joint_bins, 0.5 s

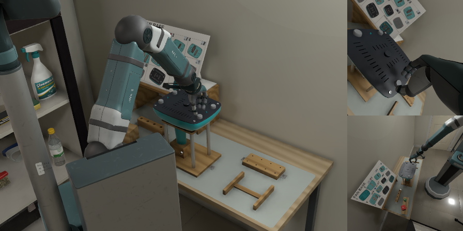R joints 57 29 112 3 -1, 380 -464 320, -2 0 -100, 56 -83 -1, 31, tips 15 23 124, 22 70 125, 4 70 125. Torso joints 716. Base. Camera -843 193 1194, 77 -34 -54, -45 -89 -7

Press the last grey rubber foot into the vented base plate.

129 81 167 136 131 255 129 103 127 128 154 127 128 155 128 128 128 128 128
